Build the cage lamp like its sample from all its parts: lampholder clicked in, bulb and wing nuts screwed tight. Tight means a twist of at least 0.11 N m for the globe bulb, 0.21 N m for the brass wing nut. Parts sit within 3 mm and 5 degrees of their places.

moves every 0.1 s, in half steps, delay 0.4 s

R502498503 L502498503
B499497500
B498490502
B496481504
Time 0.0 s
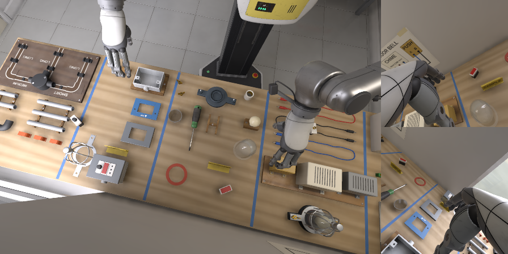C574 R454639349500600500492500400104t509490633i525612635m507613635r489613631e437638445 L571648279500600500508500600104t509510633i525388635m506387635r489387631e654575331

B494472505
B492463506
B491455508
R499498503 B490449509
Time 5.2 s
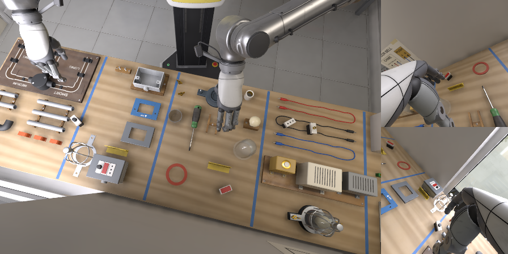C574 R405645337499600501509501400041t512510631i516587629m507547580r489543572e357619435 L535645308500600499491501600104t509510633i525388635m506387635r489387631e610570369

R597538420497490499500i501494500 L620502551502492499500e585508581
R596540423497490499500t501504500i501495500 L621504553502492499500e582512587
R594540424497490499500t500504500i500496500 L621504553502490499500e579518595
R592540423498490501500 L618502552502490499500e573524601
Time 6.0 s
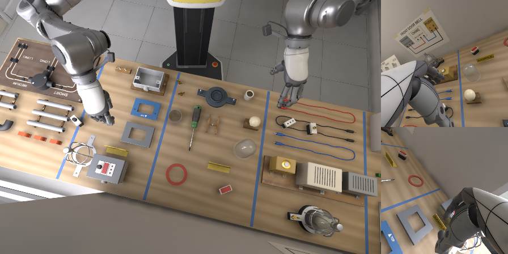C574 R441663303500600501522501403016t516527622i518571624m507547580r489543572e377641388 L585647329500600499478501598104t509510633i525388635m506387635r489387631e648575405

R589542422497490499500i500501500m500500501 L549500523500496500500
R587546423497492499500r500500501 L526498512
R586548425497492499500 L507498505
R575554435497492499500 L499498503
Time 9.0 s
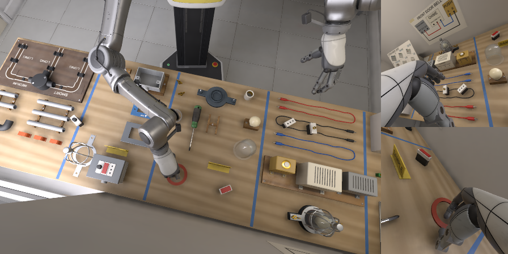C574 R489704266500600500537500407012t516531622i518571623m507547580r489544572e426661360 L609647340500600500472500596104t509510633i525388635m506387635r489387631e659582430

R499498507
R499498507t501504500i501496500
R496498506t501504500i501495500
Rt501504500
Rt501504500i500496500 L497498504
R498498501t501504500i500496500
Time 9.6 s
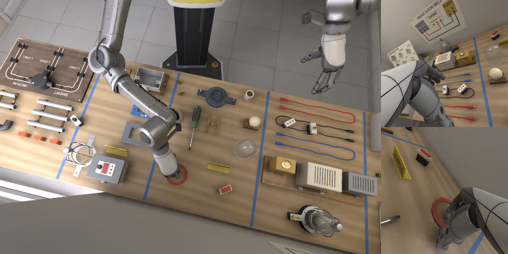C574 R489704266500600500537500407007t517534622i518568624m507547580r489544572e426661360 L609648340500600500472500596104t509510633i525388635m506387635r489387631e659582430

Rt501504500i500496500
Rt500499500i500496500
R499488503t500501499i500498499m500500499r500500499
R498472505t500504498i501496497m500500497r500500497
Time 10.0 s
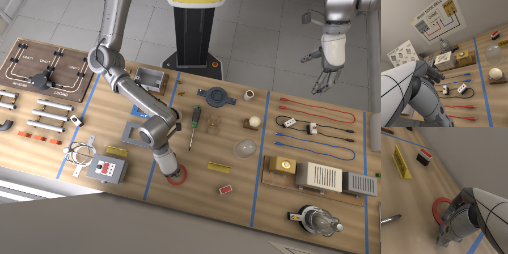C574 R489704266500600500537500407000t518539622i519563623m507547580r489544572e426661361 L609648340500600500472500596104t509510633i525388635m506387635r489387631e659582430

R506452517500492500500t501506499i501496498m500500496e488474493
R515434537500482500500r500500497
R524422555500472500500m500500497r500500497
R531418569502466499500t500503499i500498499m500500497r500500497
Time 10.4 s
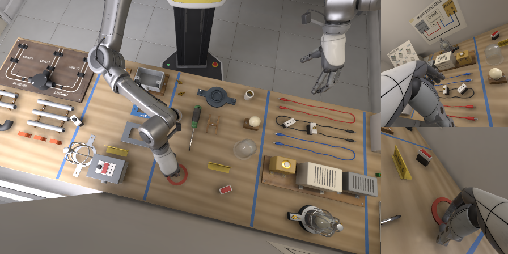C574 R489703266500600500537500407000t518540622i519561624m507547580r489544571e425660360 L609648340500600500472500596104t509510633i525388635m506387635r489387631e659582430

R539428581502460499500t500500501i500501502m500500504r500500504
R544444592502452499500t500502501i500498501
R547466599502448499500i500497501
R550482605502446499500t500502499i500498499r500500501
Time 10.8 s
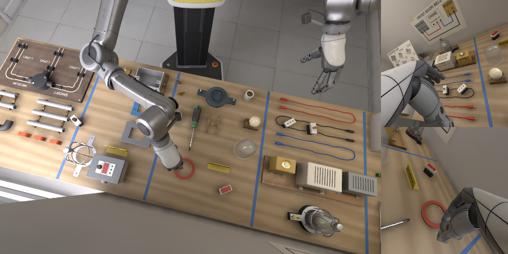C574 R493689275499600499551500414000t519544621i520558622m507547575r489544567e419654360 L609648340500600500472500596104t509510633i525388635m506387635r489387631e659582430

R551494606502444499500t500504498i500496498m500500498r500500497
R551498606504444498500m500500497
R552500608504446500500m500500496r500500497
R552502608503446501500m500500497r500500497
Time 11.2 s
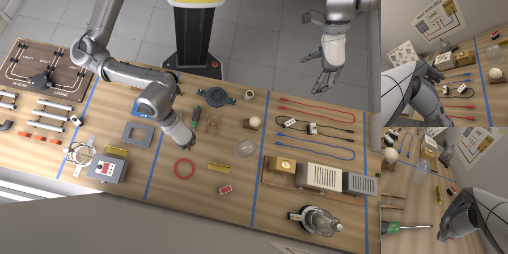C574 R503679295499600499578500437000t519544623i519558624m507547580r489544572e414651361 L609648340500600500472500596104t509510633i525388635m506387635r489387631e659582430

R550512605502446499500m500500497r500501497
R549526603502446499500
R543544590502452499500i501497499
R535558572502464499500
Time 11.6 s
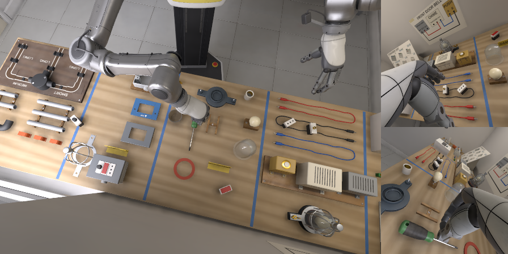C574 R515678318499600499596501473000t519545622i519557624m507547576r489544568e416652361 L609648340500600500472500596104t509510633i525388635m506387635r489387631e659582430

R520560546502478499500t501503499i501498499
R508548521502490499500
R501530506
hold
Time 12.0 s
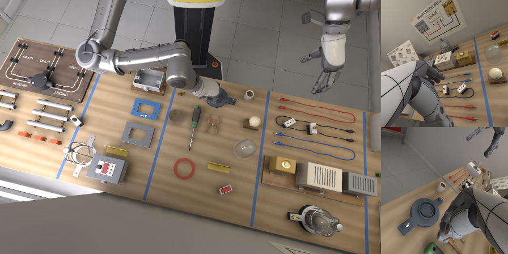C574 R525686337499600499600501509000t519545622i520557624m507547574r489544566e421657361 L609648340500600500472500596104t509510633i525388635m506387635r489387631e659582430

hold
R499494503
R496480500
R493464495500504500500t500502499
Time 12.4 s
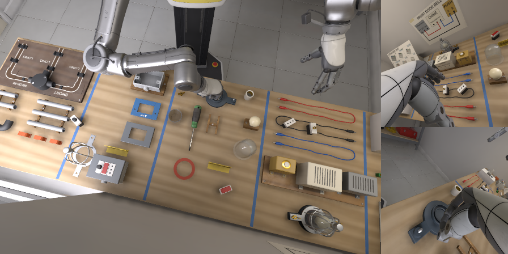C574 R527695342499600500599501516000t519545622i520557624m507547574r489544566e422661362 L609648340500600500472500596104t509510633i525388635m506387635r489387631e659582430

R483446475500514500500t500498499i500502499m500500501r500500501
R471436449500526500500t499490500i499509500m500500504r500499504
R457446423500540500500t498486500i498514500m500500506r500499505
R444464402500550500500t498487501r500499504
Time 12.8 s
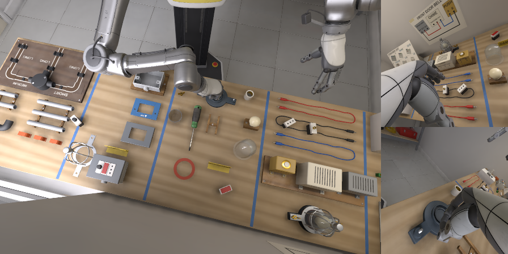C574 R527692341500600500599500516000t519545622i520557624m507547574r489544566e421659361 L609648340500600500472500596104t509510633i525388635m506387635r489387631e659582430

R439480392499556498500t499493500
R438492390499558498500r500500501
R438496390498558501500
R438498388498558501500t500501500i500499500
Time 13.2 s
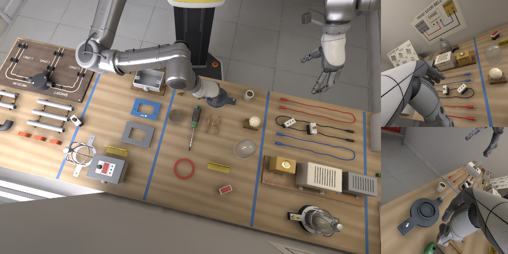C574 R520681328499600500600501492007t517534622i519568624m507547579r489543570e416652361 L609648340500600500472500596104t509510633i525388635m506387635r489387631e659582430

R438500388498558501500
R438500388496558502500
R438506388496558502500
R440516393496556502500
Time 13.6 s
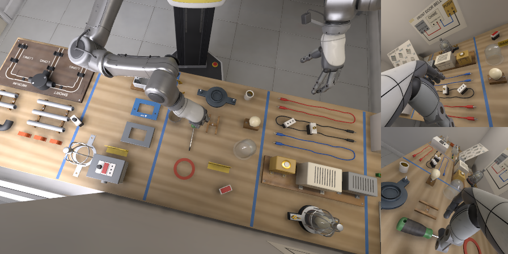C574 R507679303500600501587500451013t516530622i518572624m507547580r489543571e413651361 L609648340500600500472500596104t509510633i525388635m506387635r489387631e659582430

R450536413496548502500
R462552434496536502500
R477554460496522500500
R486542480496512500500
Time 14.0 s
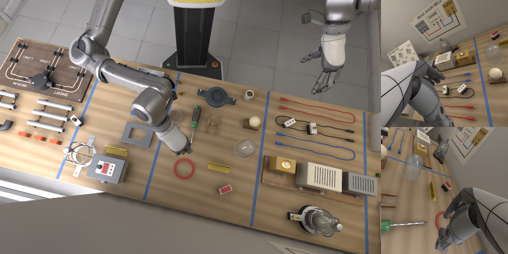C574 R493680279500600502559501419012t516531622i518571624m507547580r489543571e418650359 L609648340500600500472500596104t509510633i525388635m506387635r489387631e659582430

R493522495
R498506501
hold
hold
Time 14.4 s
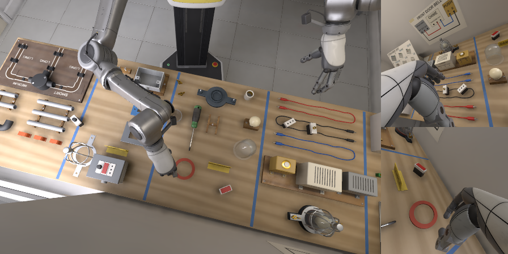C574 R486690266500600501538500408012t516531622i518571624m507547580r489543571e423654359 L609648340500600500472500596104t509510633i525388635m506387635r489387631e659582430

R511508508
R524518517
R540526528
R546534531e519520502
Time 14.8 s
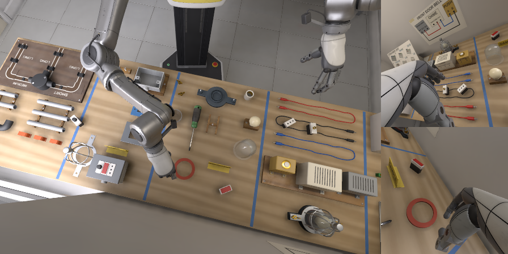C574 R486692265500600500537500407012t516531622i518571624m507547580r489543571e423655359 L609648340500600500472500596104t509510633i525388635m506387635r489387631e659582430

R536540525e519520502
R521538516
R509528509500500500500
R500516504
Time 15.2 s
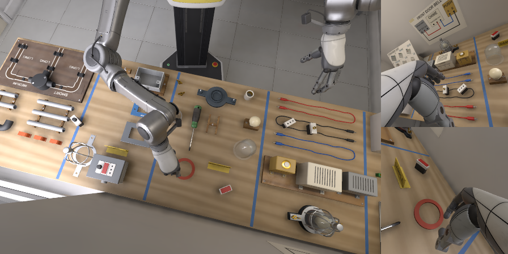C574 R493697269500600500537500407012t516531622i518571624m507547580r489543571e425659360 L609648340500600500472500596104t509510633i525388635m506387635r489387631e659582430

R497506504
R497504504
Ri499500501
hold
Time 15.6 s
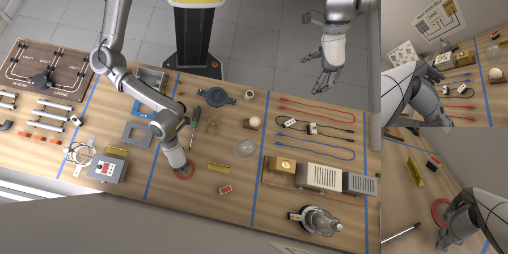C574 R497704272500600500537500407012t516531622i518571623m507547580r489543571e427662361 L609648340500600500472500596104t509510633i525388635m506387635r489387631e659582430

Rt500501500
Rt501505500i501496500
R496502502
Rt501505500
Rt501504500i500496501
Rt501504500
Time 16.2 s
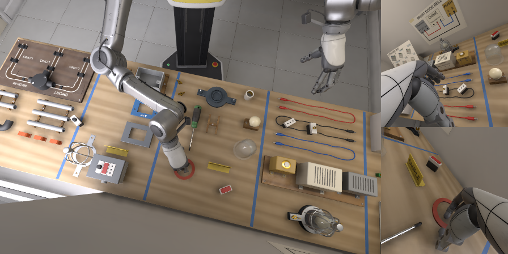C574 R497704272500600499537499407011t517531622i518570623m507547580r489543571e427663361 L609648340500600500472500596104t509510633i525388635m506387635r489387631e659582430

Rt501504500i500496501
Rt500504500i500496500
Rt501504500i501495500
Rt501504500
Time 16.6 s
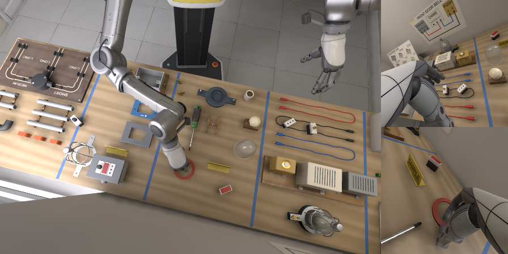C574 R497704272500600499537499407003t517537622i519566623m507547580r489543571e427662361 L609648340500600500472500596104t509510633i525388635m506387635r489387631e659582430

R497498504t500501500i500499500
R497494504t500504498i500497498m500500498r500500498
R496486502i500496498m500500496r500500497
R496480502t501505498i501495498r500500497
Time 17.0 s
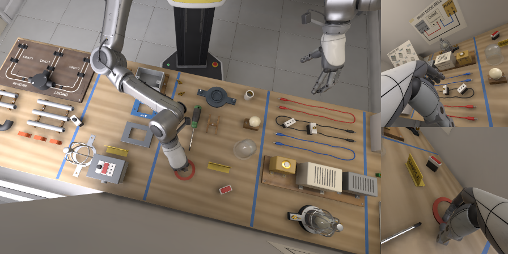C574 R497704272500600499537499407000t518541622i519562624m507547580r489543571e427662361 L609648340500600500472500596104t509510633i525388635m506387635r489387631e659582430

R499478503m500500497r500500497
R499478503m500500497r500500497
R499482503m500500497r500500497
R496490502m500500497r500501497
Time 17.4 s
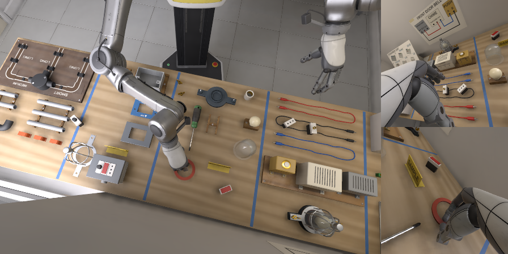C574 R497702272500600500537500407000t518541622i519562624m507547577r489543569e427661360 L609648340500600500472500596104t509510633i525388635m506387635r489387631e659582430

Rm500500497r500501497
hold
Rm500501498r500501498
R499488503
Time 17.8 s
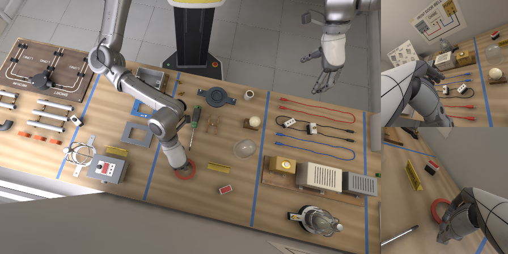C574 R497699272500600500537500407000t518542622i519562624m507547573r489544565e427660360 L609648340500600500472500596104t509510633i525388635m506387635r489387631e659582430

R500472504
R506452517500492500500
R514434538500480500500
R523428562502468499500
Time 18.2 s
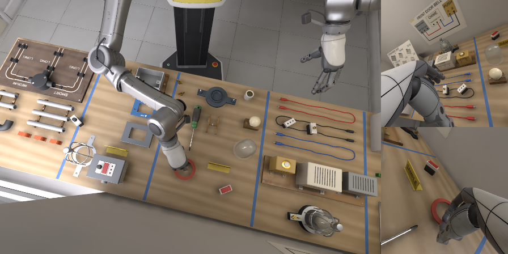C574 R497698272500600500537500407000t518542622i519562624m507548570r489545562e427660360 L609648340500600500472500596104t509510633i525388635m506387635r489387631e659582430

R532432580502456499500
R539448595502448499500
R541468604503442501500
R544484610503438501500
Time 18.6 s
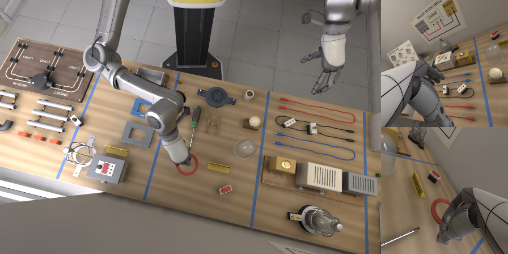C574 R500686279500600499549500413000t518542622i519562624m507548570r489545562e422655359 L609648340500600500472500596104t509510633i525388635m506387635r489387631e659582430

R547494613502438499500
R545500613502438499500
R545502612504438498500
R545512612504438498500
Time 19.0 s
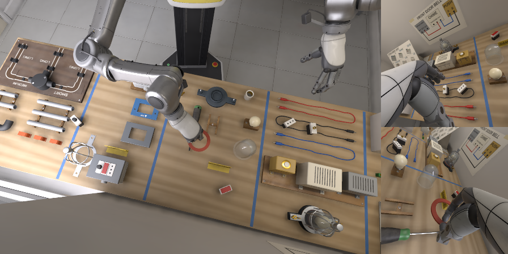C574 R509678301499600499581500441000t518542622i519562624m507548570r489545562e417652360 L609648340500600500472500596104t509510633i525388635m506387635r489387631e659582430

R546524609502440499500
R539540596503446501500
R531558578504456500500
R521562552504472498500
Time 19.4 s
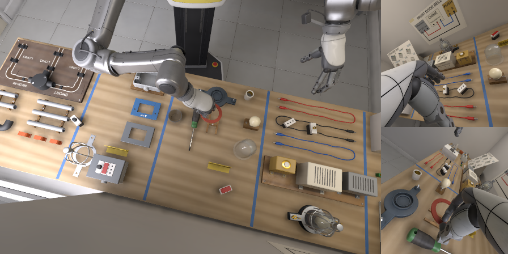C574 R520679324500600499599500483000t518542622i519562624m507548570r489545562e417653360 L609648340500600500472500596104t509510633i525388635m506387635r489387631e659582430

R508552527502486499500
R500532509
R499512503
R499502503
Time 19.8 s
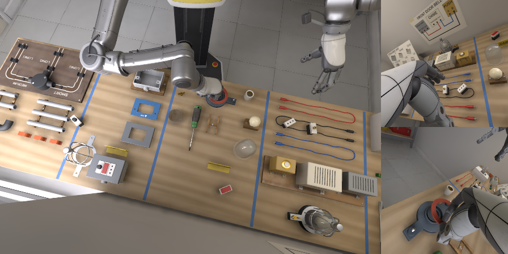C574 R527690341500600500599500515000t518542622i519562624m507548570r489545562e422659361 L609648340500600500472500596104t509510633i525388635m506387635r489387631e659582430

hold
hold
R499498503501500502500
R501498502503500505500
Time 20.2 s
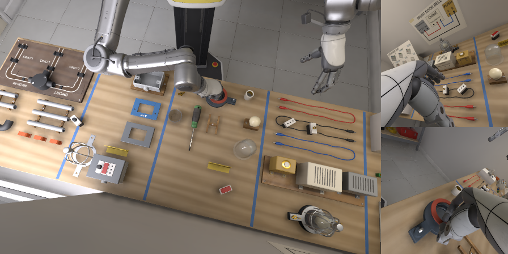C574 R527695342499600500599501517000t518542622i519562624m507548570r489545562e422661362 L609648340500600500472500596104t509510633i525388635m506387635r489387631e659582430

R504498503503502510500
R504500505503502512500
R502502504503502510500
R498506501501500506500
R496506502
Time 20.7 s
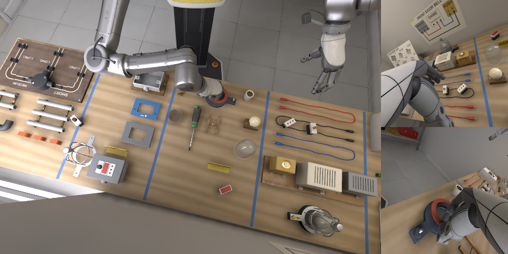C574 R528695342497600501599503517000t518542622i519562624m507548570r489545562e424660361 L609648340500600500472500596104t509510633i525388635m506387635r489387631e659582430

R496504502501500497500
R495504503500500496500
R495504503500500496500
R496504502502500495500
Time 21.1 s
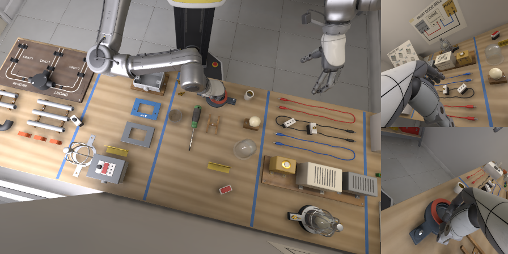C574 R528696342490599503598509516000t518542622i519562624m507548570r489545562e426659359 L609648340500600500472500596104t509510633i525388635m506387635r489387631e659582430

R496502500501500493500
R496502500
R496502502500500496500t501504499i501494497m500500499r500501500
hold
